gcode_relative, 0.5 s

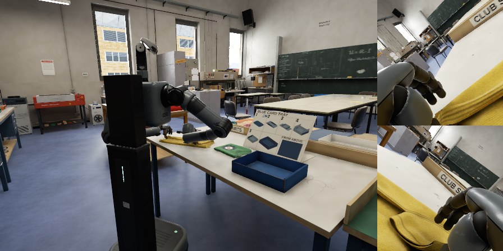R 461 -147 836, 42 1 -91, 91 -1 42, 47, tips 17 15 123, 26 78 125, 6 79 124, -15 78 121. L 526 150 831, 42 1 -91, -91 1 -42, 48, tips 17 -14 123, 26 -78 125, 6 -78 125, -15 -79 121. Base. Camera -909 -772 1292, 87 44 -22, 45 -89 -2

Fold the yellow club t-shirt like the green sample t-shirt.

T1 G91 G1 X-2.7 Y0.0 Z9.0
T2 G91 G1 X-3.7 Y-0.1 Z10.0
T2 M100 (thumb) 0.0 -1.7 0.0
